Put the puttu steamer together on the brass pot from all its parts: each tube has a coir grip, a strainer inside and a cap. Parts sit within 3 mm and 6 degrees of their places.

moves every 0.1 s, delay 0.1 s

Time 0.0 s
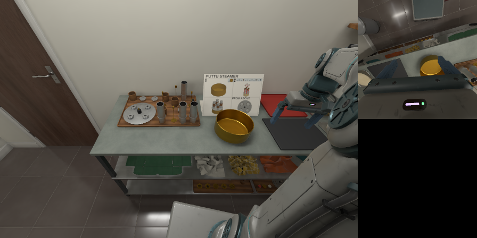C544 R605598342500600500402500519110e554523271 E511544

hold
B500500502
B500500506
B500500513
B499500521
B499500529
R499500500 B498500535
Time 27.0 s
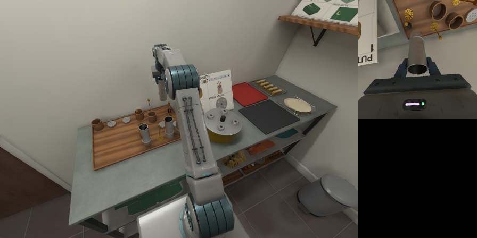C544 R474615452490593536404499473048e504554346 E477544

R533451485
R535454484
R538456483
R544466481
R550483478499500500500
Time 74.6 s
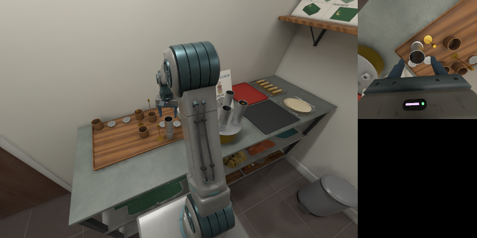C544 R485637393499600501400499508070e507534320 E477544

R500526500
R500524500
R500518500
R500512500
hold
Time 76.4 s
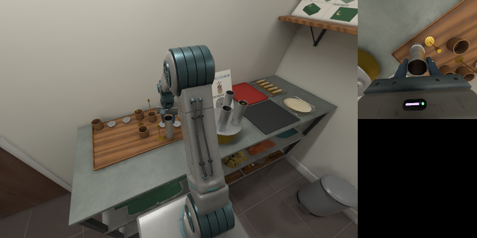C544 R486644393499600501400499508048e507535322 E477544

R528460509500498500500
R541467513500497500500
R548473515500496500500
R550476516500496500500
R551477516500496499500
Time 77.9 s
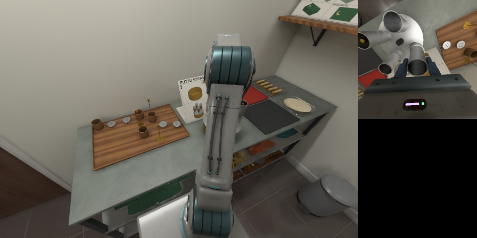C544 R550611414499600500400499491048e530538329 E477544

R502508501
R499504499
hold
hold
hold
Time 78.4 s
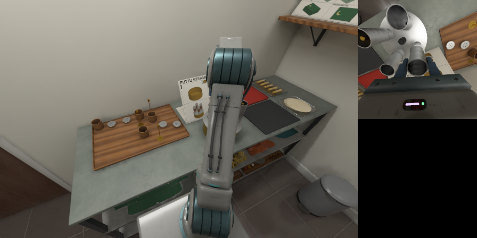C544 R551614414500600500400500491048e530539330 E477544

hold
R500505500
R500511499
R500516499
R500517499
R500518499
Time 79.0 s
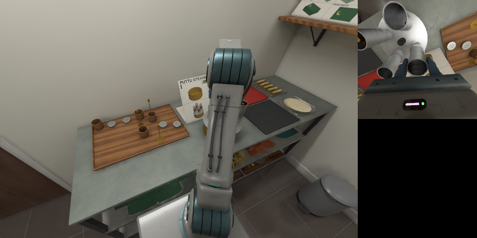C544 R551619414500600500400500491048e531539330 E477544

R500517500
R500514500
R500510500
hold
hold
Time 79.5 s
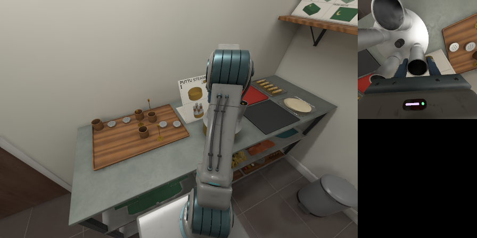C544 R551626414500600500400500491048e531540332 E477544

hold
R500501500500500500518
hold
hold
hold
R500496499
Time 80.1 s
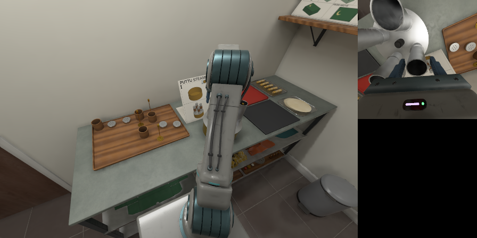C544 R551626414500600500400500491066e531540332 E477544

R500490500
R499477500
R498463501
R487460504501499500500
R470470510502497501500
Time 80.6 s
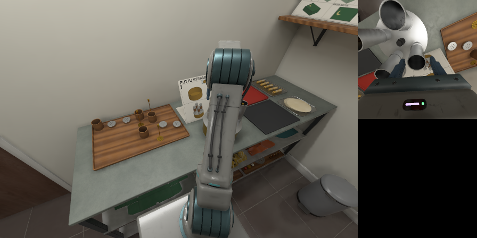C544 R551618414500600500400500491066e530539330 E477544

R453487516503495501500
R446501519504495501500
R444510520504495501492
R443514520504494502500
R443515520504494502493
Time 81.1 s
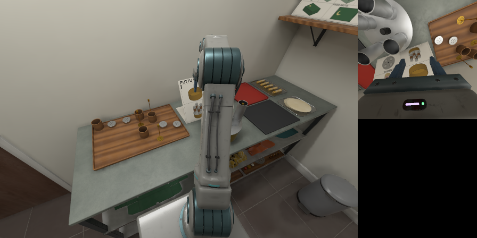C544 R527612423498600506401499483058e522540332 E477544

R443514520505494501500
R443513520505495501492
R443513519505495501500
R444514520505494502493
R443514519505494502500
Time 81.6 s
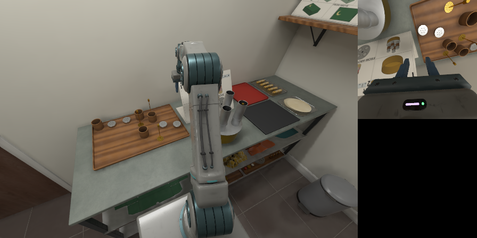C544 R501619431495599513403499474043e514544337 E477544

R443514520504494502497
R443513519504495501500
R444513520505495501500
R443513519505495501500
R444515519505494502500
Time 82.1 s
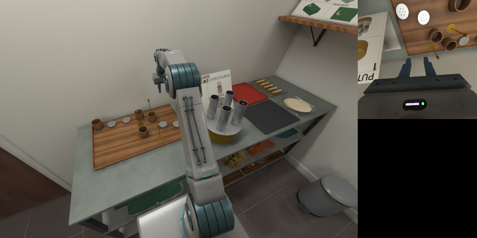C544 R473626441492598519406499465033e502555346 E477544

R445517519504495502500
R455520516504496501500
R467525511503497501500
R482525506502498501500
R494519503
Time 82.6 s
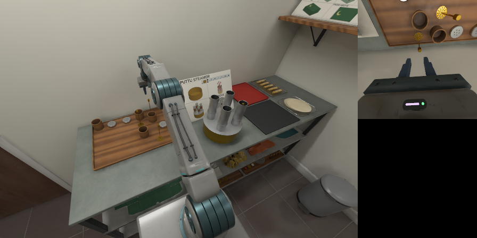C544 R449635449488596524409499458033e490571353 E477544

R499511501
hold
hold
hold
R501504500
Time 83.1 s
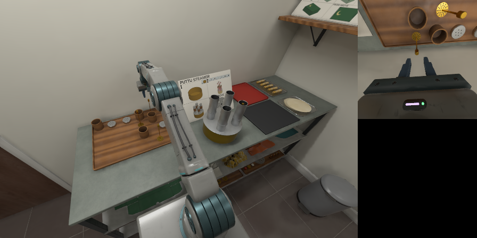C544 R447641450487596525410499457033e489574354 E477544

R501510500
R500518499
R500521500
R500518499
R501513500
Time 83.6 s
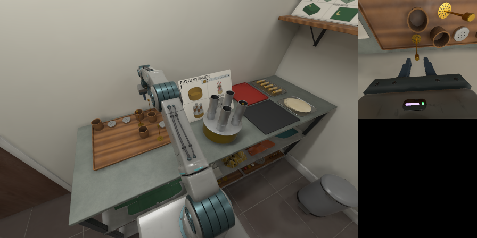C544 R447649450487596525410499457033e489575355 E477544

R500506500
hold
hold
R500500500500500500467
hold
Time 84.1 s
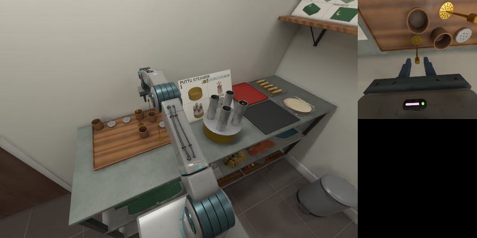C544 R447650450487596525410499457033e489576355 E477544

hold
hold
R500498500
R500493500
R500485500
R501471500
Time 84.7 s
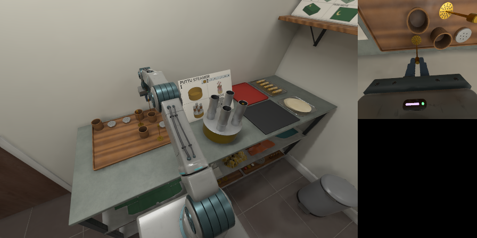C544 R447649450487596525410499457011e489576355 E477544

R502458499
R509449498
R518447496
R532452494500501500500
R541458493500502500500
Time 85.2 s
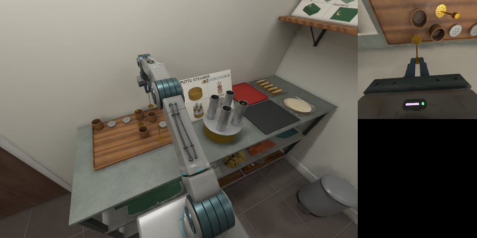C544 R450629449487596525410499457011e492569353 E477544

R546463491
R547464491499502500500
R548464491499502499500
R548463491500502499500
R547464491500502500500
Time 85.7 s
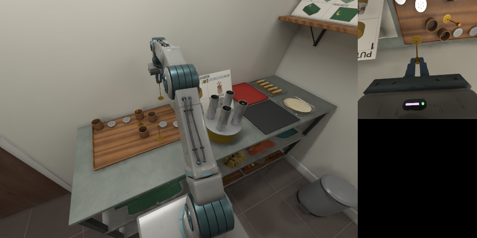C544 R472610445488596525408499460011e504554345 E477544

R547464491500502500500
R548466491500502500500
R550469491500502500500
R553474490500502500500
R556481490499502500500
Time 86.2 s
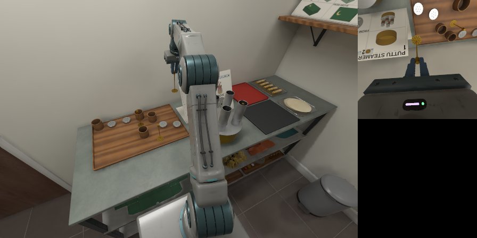C544 R496593440489596526407499463011e515545338 E477544

R557486489499503500500
R558489489
R558489489500502499500
R558489489500502499500
R557490489500503500500
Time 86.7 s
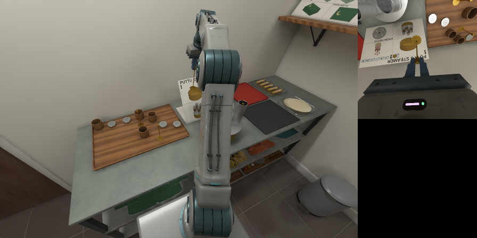C544 R525585435490596526406499466011e526540333 E477544

R558490489500503500500
R558489490
R558489490500502499500
R557490490500502500500
R554492490500503500500
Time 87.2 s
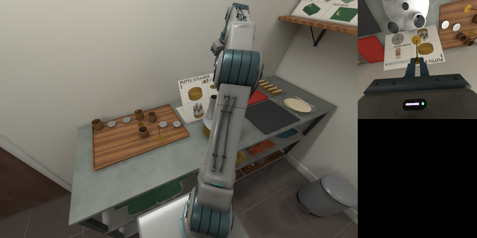C544 R554580430491596526405500470011e536540330 E477544

R549498491
R540504492
R524508495500501500500
R509508498
R500505500
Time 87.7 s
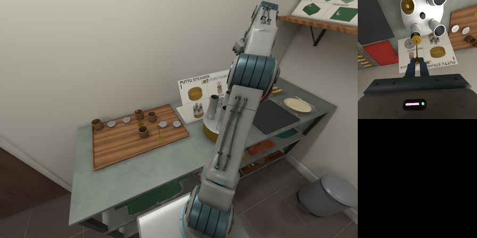C544 R576580426492596527404499473011e545543331 E477544

hold
hold
R500500500
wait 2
R500505500
R500510500
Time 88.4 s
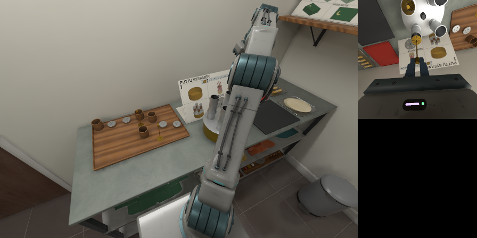C544 R576581426492596527404499473011e545543331 E477544

R500514500
R500514500
R500517500
R500521500
R500528499
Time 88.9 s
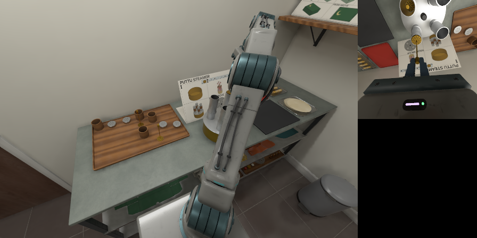C544 R576588426492596527404499473011e545542330 E477544

R500534499
R500539499
R500540500
R500539500
R500537499
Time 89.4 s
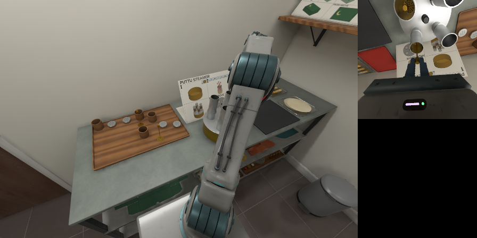C544 R576607426492596527404499473011e545542330 E477544

R500532499
R500526499
R500518500
R500511500
R500505500
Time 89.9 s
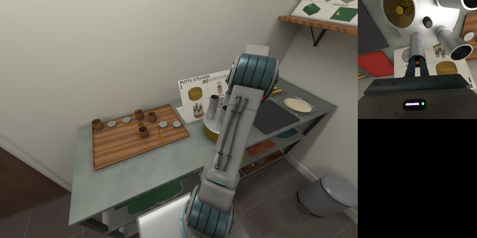C544 R576620426492596527404499473011e546543331 E477544

hold
hold
R500500500500500500510
R500500500500500500503
R500496499
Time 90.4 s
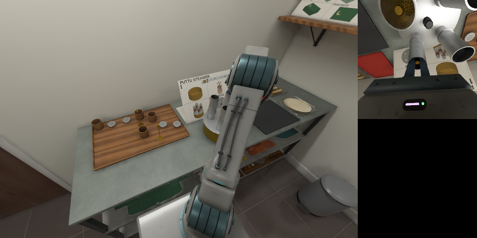C544 R576621426492596527404499473020e546543331 E477544

R501488498
R500482498
R499481498
R491482497
R480480493499500499500
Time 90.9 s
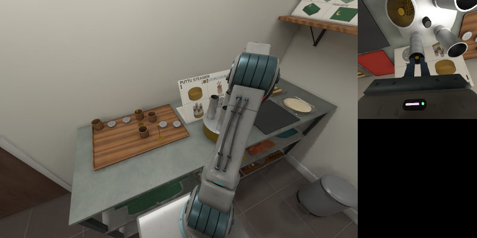C544 R576615425492596527404499473014e545542330 E477544

R465483488497500499500
R453492484496500499500
R447502482496500499503
R445505480496500499500
R445506480496500499504
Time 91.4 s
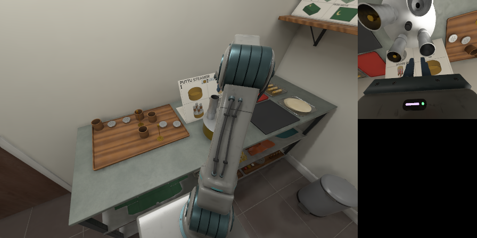C544 R556610418494597522404500474017e536535323 E477544

R445507481496499499500
R446510482496499499504
R446512481495500499500
R447515481495500499503
R447516482496500499500
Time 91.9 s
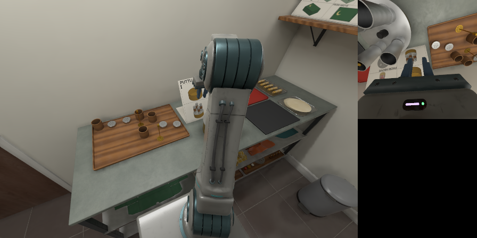C544 R528615409496599515404500473028e525530316 E477544

R447516482496500499504
R447516482496500499500
R447516482496500500500
R447517482496500500500
R447516482496500499500
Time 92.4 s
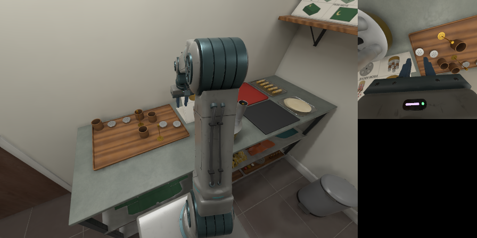C544 R499624399497600508404499473032e516530314 E477544

R447516481496500499500
R448517482496500499500
R451519483497500499500
R460522486497500499500
R472526490
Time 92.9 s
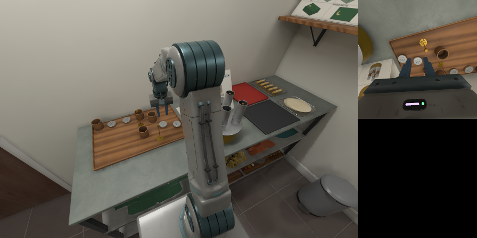C544 R476632391500600502404500474032e508532317 E477544

R486525495
R495519498
R499511499
R500504500
hold
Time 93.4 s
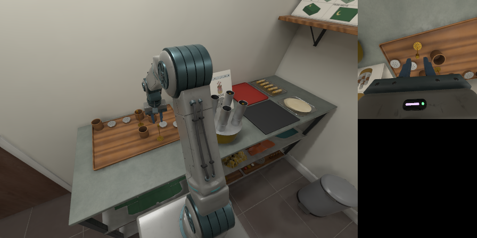C544 R470642388500600501404500474032e504535321 E477544

hold
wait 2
R500504500
R500509500
R500516500499500500500
R501520501
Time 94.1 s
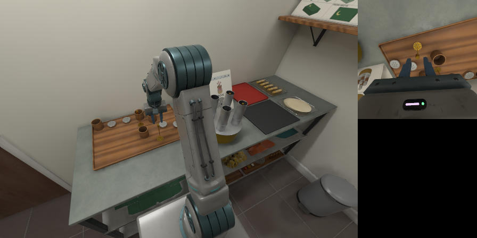C544 R470643389500600501404500474032e503535322 E477544

R501518501
R500512500
R500506499
hold
hold
